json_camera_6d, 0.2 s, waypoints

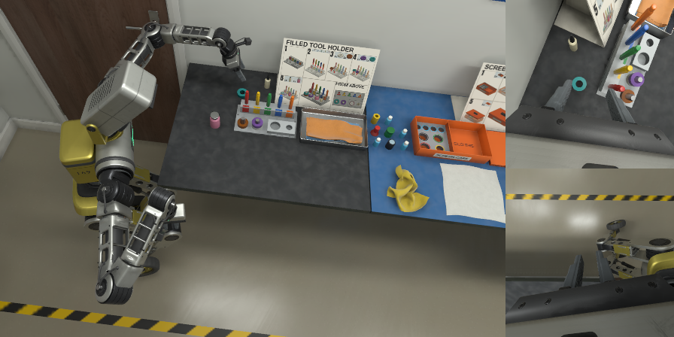R -274 191 1262, -6 49 87, -99 8 -12, 25. L -45 -419 1640, 37 44 82, 7 86 -50, 64. Base. Camera 1387, 6 -49 -87
{"right": {"position": [-0.274, 0.191, 1.262], "rotation": [0.129, 0.867, -0.482, -0.990, 0.083, -0.116], "gripper": 0.025}, "left": {"position": [-0.045, -0.419, 1.640], "rotation": [0.926, -0.239, -0.291, 0.067, 0.865, -0.498], "gripper": 0.064}, "base": [0.000, 0.000, 0.000]}

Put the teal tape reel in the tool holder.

{"right": {"position": [-0.274, 0.191, 1.262], "rotation": [0.129, 0.866, -0.482, -0.990, 0.083, -0.116], "gripper": 0.025}, "left": {"position": [-0.046, -0.418, 1.674], "rotation": [0.927, -0.239, -0.290, 0.068, 0.866, -0.496], "gripper": 0.064}, "base": [0.000, 0.000, 0.000]}
